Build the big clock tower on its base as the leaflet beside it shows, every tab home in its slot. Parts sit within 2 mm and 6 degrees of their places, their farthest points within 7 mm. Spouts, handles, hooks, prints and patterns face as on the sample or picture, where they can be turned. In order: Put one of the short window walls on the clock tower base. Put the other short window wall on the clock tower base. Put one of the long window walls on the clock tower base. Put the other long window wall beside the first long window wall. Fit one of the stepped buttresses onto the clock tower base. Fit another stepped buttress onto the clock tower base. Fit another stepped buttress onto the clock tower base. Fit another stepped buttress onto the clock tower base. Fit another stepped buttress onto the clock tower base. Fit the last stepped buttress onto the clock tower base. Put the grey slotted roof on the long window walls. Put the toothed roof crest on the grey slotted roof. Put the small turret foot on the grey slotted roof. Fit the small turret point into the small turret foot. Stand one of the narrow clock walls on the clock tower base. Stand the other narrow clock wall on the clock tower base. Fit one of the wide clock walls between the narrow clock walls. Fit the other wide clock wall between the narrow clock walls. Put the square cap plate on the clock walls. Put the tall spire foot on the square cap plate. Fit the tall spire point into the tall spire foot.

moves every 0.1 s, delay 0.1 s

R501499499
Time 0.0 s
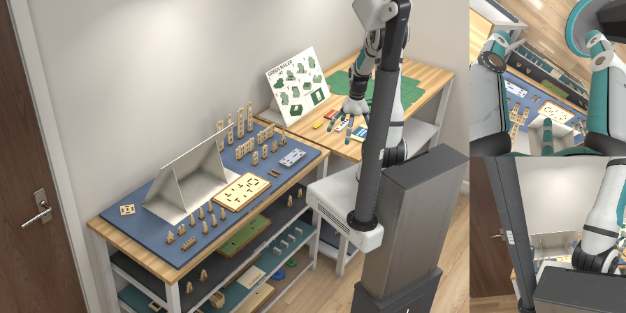C536 R611793695500600500416500446158t500410647i585472647m553573647r447573647l415472647e611661620

Ri502499499l498499499
Ri510497495l490497495
Ri519494489l481494489
Ri518494489l482494489
Ri516495489l484495489
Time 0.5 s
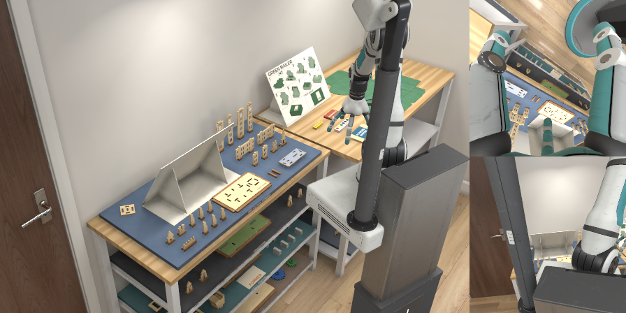C536 R611793695500600500416500446158t500410647i598468640m553573647r447573647l402468640e611661620

Ri512496491l488496491
hold
hold
R499499499
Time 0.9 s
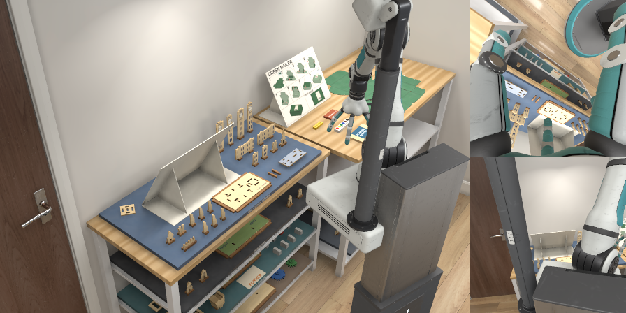C536 R611793695500600500416500446158t500410647i612463630m553573647r447573647l388463630e611661620

R493499498t500504500m498497500r502497500
R487500498t500507500m496494500r504494500
R485500498t500510500m494492500r506492500
R486499498t500510500m494492500r506492500
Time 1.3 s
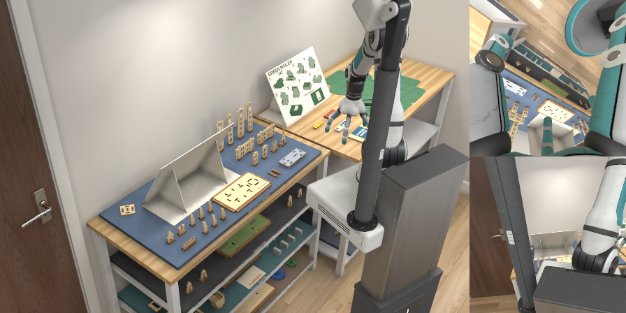C536 R607793695500600500416500446153t500416647i613463629m549568647r451568647l387463629e610661620

R492499498t500509500m494492500r506492500
R498499499t500507500m494492500r506492500
Rt500505500m494491500r506491500
Rt500505500m494491500r506491500
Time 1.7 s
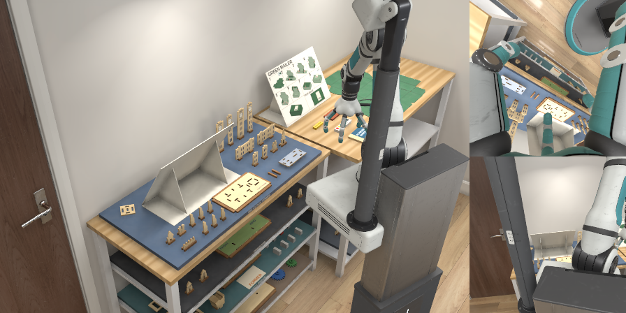C536 R604793695500600500416500446128t500427647i613463629m542558647r458558647l387463629e608661620

Rt500506500m494491500r506491500
Rt500507500m493491500r507491500
R501499498t500508500m493491500r507491500
Rt500508500m493491500r507491500
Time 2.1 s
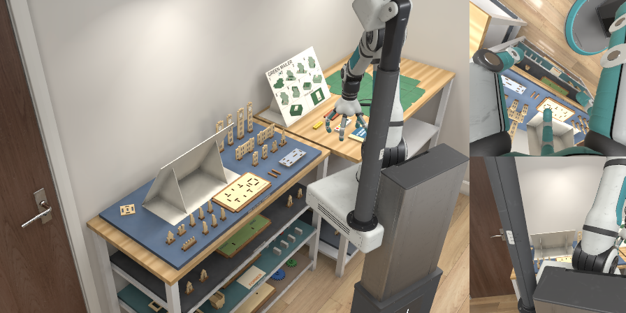C536 R604793695500600500416500446106t500435647i613463629m534547647r466547647l387463629e608661620

Rt500508500m493491500r507491500
R501499499t500508500m493491500r507491500
Rt500509500m493490500r507490500
Rt500510500m493490500r507490500
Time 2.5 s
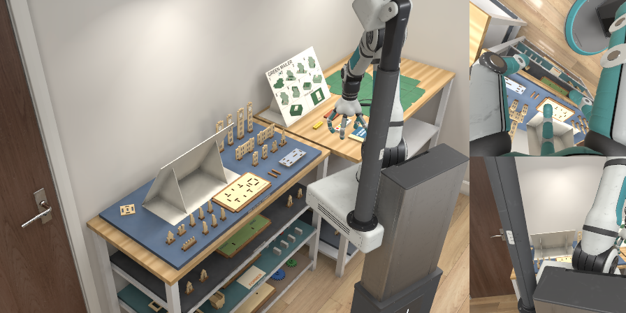C536 R604793694500600500416500446081t500445647i613463629m526536647r474536647l387463629e608661620

R501499499t500510500m493490500r507490500 B501499500
Rt500511500m493490500r507490500 B506497500
Rt500511499m493490499r507490499 B514492500
Rt500511499m493490499r507490499 B523487500
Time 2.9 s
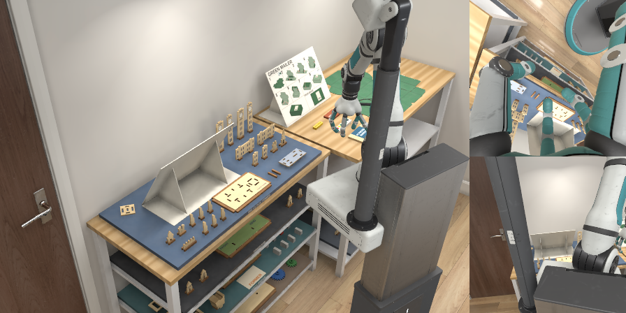C536 R604793696500600500416500446053t500458647i613463629m518525647r482525647l387463629e608661621

Rt500511500m496495500r504495500 B531483500
Rt500511500m497496500r503496500 B537480501
Rt500511500m497496500r503496500 B542476501
Rt500511500 B546474501
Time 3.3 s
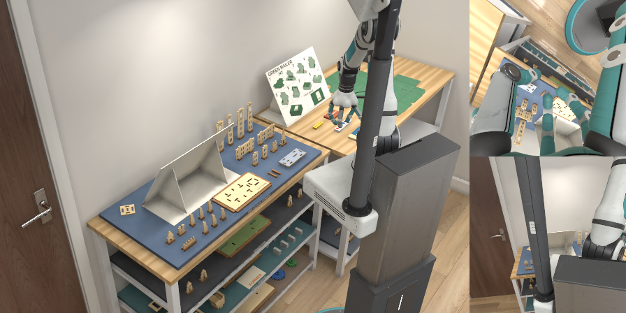C536 R603793713500600500416500446032t500472647i613463629m513517647r487517647l387463629e607661636

Rt500504498m497495498r503495498 B549473500
Rt500501500m499499500r501499500 B549473500
Rt500502500 B548474501
Rt500505498i499500500m497496498r503496498l501500500 B545475501
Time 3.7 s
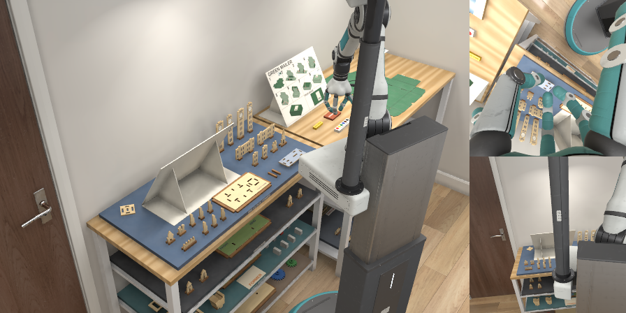C536 R602793738500600500416500446022t500478646i613463629m510514646r490514646l387463629e606661660

Rt500499500i500500499m500501500r500501500l500500499 B541477500
Rt500501501i501500499m501501500r499501500l499500500 B536480500
Rt500504498i500500501m498497498r502497498l500500501 B529484500
Rt500514492i497501503m493490493r507490493l502501502 B521488500
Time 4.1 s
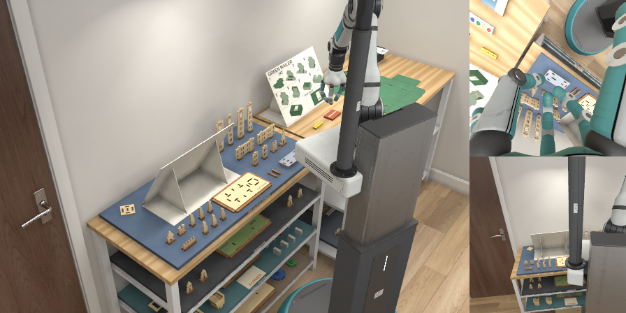C536 R600793758500600500416500446020t500480646i613463629m510514646r490514646l387463629e605661681

Rt500500501i500500501m501501501r499501501l500500501 B513493500
Rt500499502i499500500m501501501r499501501l500500501
Rt500502500i496501504m498498499r502498499l504501504
Rt500497502i502500499m502504502r498504502l499500499
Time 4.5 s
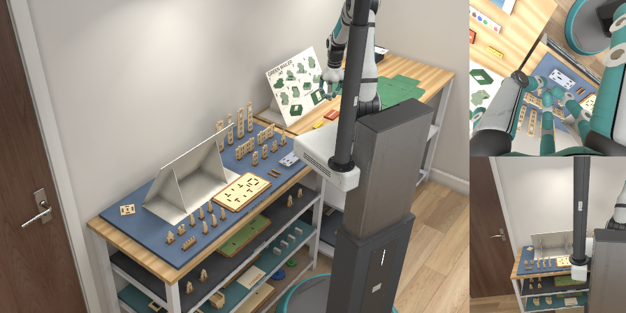C536 R600793763500600500416500446013t500485645i611464630m508511645r492511645l388463630e604661688

hold
hold
hold
Rl497499497
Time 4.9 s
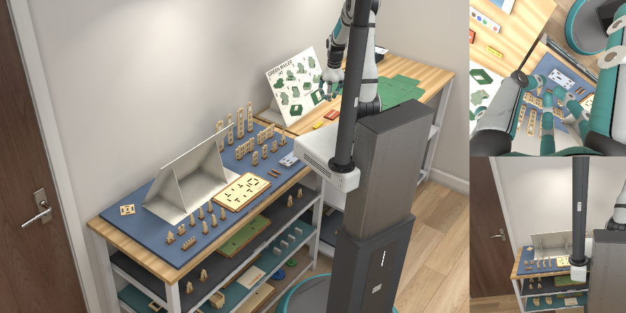C536 R600793763500600500416500446019t500483646i612464630m510514646r490514646l390464632e604661688

Ri501499499
hold
Rl497499497
R499498498
R491491496500499500500
R481484493
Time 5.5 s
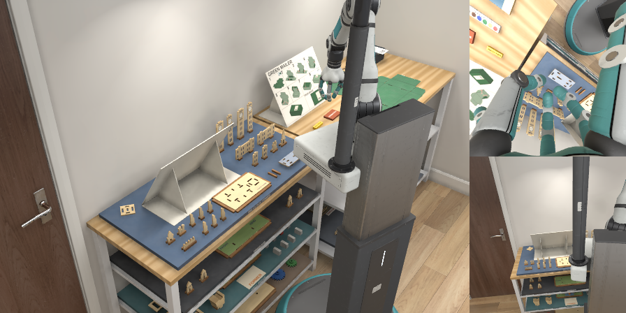C536 R600793763500600500416500446020t500482647i613463629m510514647r490514647l389464631e604661688

R468482489500498500500
R458483486500498500500
R454484485500498500500
R453485484500497501500
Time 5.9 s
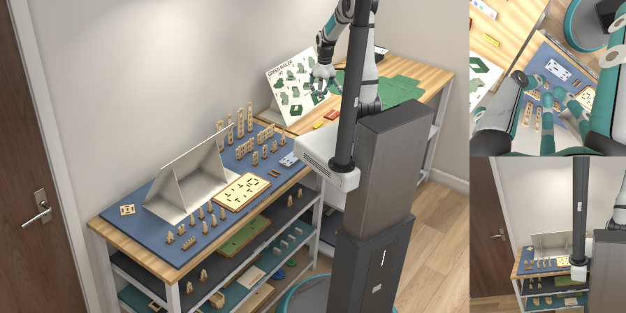C536 R586786759501600500417501444020t500482647i613463629m510514647r490514647l388464630e601658681

R453487484500497501500
R453488485499497501500
R453488486
R453488485500498501500
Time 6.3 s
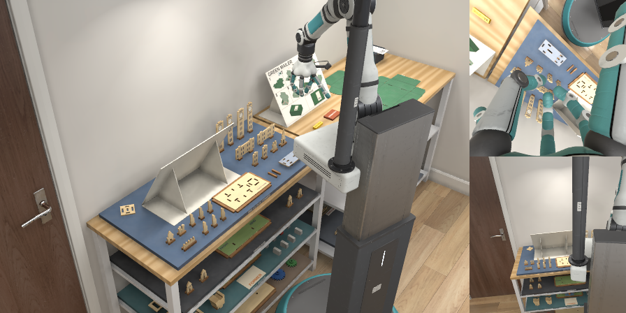C536 R565780752501600500420500440020t500482647i613463629m510514647r490514647l388464630e596657676

R453488485500497501500
R453489484500497500500
R453490485500498501500
R454490485500498501500
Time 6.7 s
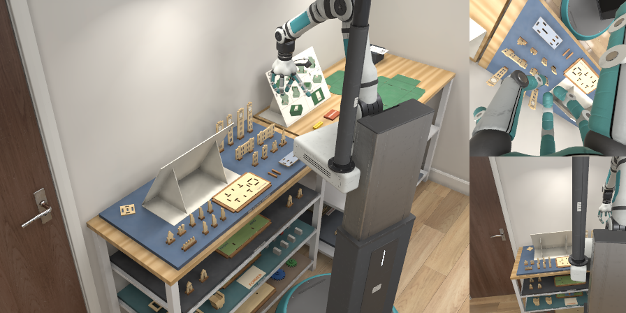C536 R543775745501600500422501437020t500482647i613463629m510514647r490514647l388464630e591657674

R454490485499497501500
R453489485499497501500
R453490485500498501500
R453490485500498501500
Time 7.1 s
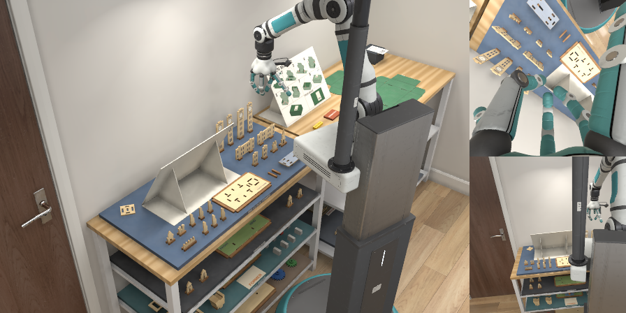C536 R521771738501600500424500434020t500482647i613463629m510515647r490514647l388464630e584659674

R454491485500497501500
R454491485500497501500
R453492485500497500500
R453493485
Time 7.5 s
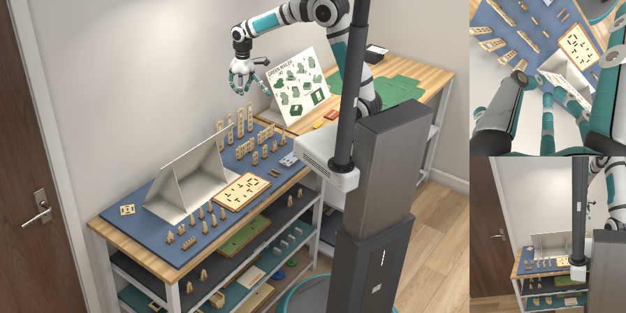C536 R500767731500600500427501432020t500482647i613463629m510514647r490514647l388464630e574663675

R453495485500498501500
R457497486500497501500
R468502489
R479506493500499501500
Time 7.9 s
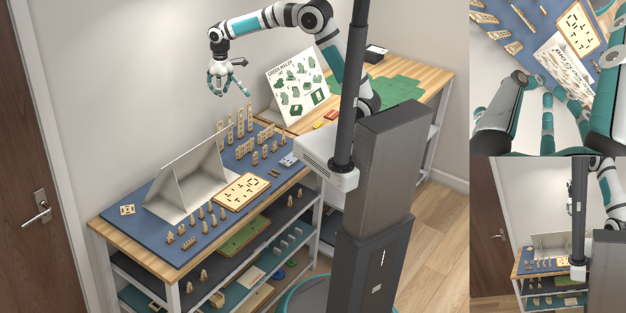C536 R478765725501600500430501429020t500482647i613463629m510515647r490514647l388464630e562669677

R491504496
hold
hold
hold
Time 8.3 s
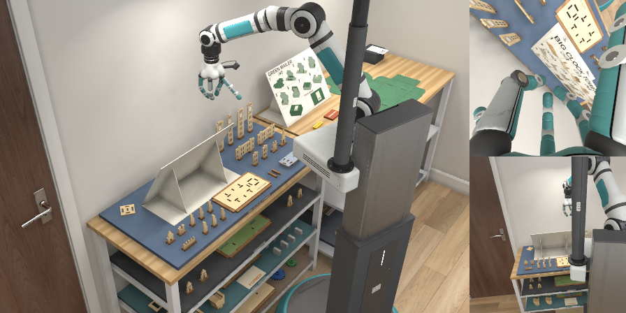C536 R472767722501600500430501428020t500482647i613463629m510515647r490515647l388464630e558672677

hold
hold
R502498501
hold
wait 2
